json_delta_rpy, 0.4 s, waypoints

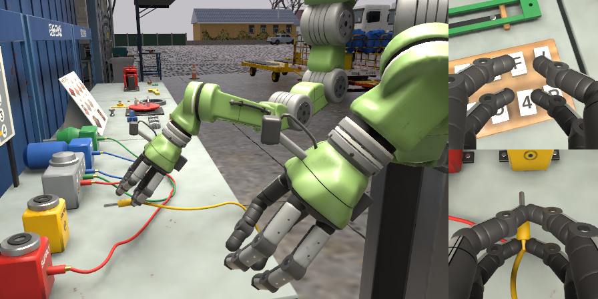R 636 49 109, 65 0 -76, 0 -100 0, 0, tips 18 0 146, 18 8 148, -18 9 146, -18 -9 146. L 494 481 199, 62 -16 -77, -25 -97 0, 16, tips 18 16 147, 18 -16 147, -18 -16 147, -18 16 146. Base. Camera 596 828 427, -20 -94 -28, -98 21 -1

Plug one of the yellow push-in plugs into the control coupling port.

{"right": {"position": {"x": -0.1, "y": -1.1, "z": 0.1}, "rotation": {"roll": 0.1, "pitch": 0.0, "yaw": 0.0}, "thumb": {"thumb_x": 0.0, "thumb_y": 40.7, "thumb_z": -37.8}, "index": {"index_x": 0.0, "index_y": -55.9, "index_z": -61.8}, "middle": {"middle_x": 0.0, "middle_y": -52.9, "middle_z": -54.9}, "ring": {"ring_x": 0.0, "ring_y": 52.7, "ring_z": -53.8}}, "left": {"position": {"x": -0.2, "y": -1.2, "z": 0.6}, "rotation": {"roll": 0.1, "pitch": 0.0, "yaw": 0.0}, "thumb": {"thumb_x": 0.0, "thumb_y": -0.2, "thumb_z": 0.2}, "index": {"index_x": 0.0, "index_y": -0.3, "index_z": 0.2}, "middle": {"middle_x": 0.0, "middle_y": 0.1, "middle_z": -0.2}, "ring": {"ring_x": 0.0, "ring_y": -0.1, "ring_z": 0.0}}, "base": {"forward": 0.0, "left": -0.8, "turn_left": 0.0}}
